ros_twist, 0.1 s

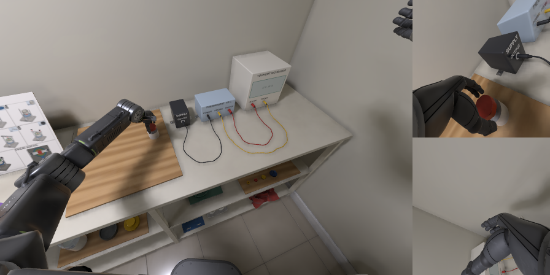R 518 -311 1444, 96 29 0, 28 -90 -33, 81, tips 13 -10 103, 18 89 104, 3 90 105, -11 90 102, -24 88 86. L 673 300 939, 0 0 -100, -100 -6 0, 56, tips 13 -5 104, 20 -74 106, 5 -74 105, -9 -34 56, -18 -33 50. Base. Camera 132 4 1494, 66 4 -75, 5 -100 0

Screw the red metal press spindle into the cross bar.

right_twist: {linear: {x: 0.000, y: 0.000, z: 0.000}, angular: {x: 0.00, y: 0.00, z: 0.00}}
right_gripper: {position: 0.081}
right_thumb: {thumb_x: 0.000, thumb_y: 0.000, thumb_z: 0.000}
right_index: {index_x: 0.000, index_y: 0.000, index_z: 0.000}
right_middle: {middle_x: 0.000, middle_y: 0.000, middle_z: 0.000}
right_ring: {ring_x: 0.000, ring_y: 0.000, ring_z: 0.000}
right_little: {little_x: 0.000, little_y: 0.000, little_z: 0.000}
left_twist: {linear: {x: 0.000, y: 0.000, z: 0.000}, angular: {x: 0.00, y: 0.00, z: 0.00}}
left_gripper: {position: 0.056}
left_thumb: {thumb_x: 0.000, thumb_y: 0.000, thumb_z: 0.000}
left_index: {index_x: 0.000, index_y: 0.000, index_z: 0.000}
left_middle: {middle_x: 0.000, middle_y: 0.000, middle_z: 0.000}
left_ring: {ring_x: 0.000, ring_y: 0.000, ring_z: 0.000}
left_little: {little_x: 0.000, little_y: 0.000, little_z: 0.000}
cmd_vel: {linear: {x: 0.000, y: 0.000}, angular: {z: 0.00}}
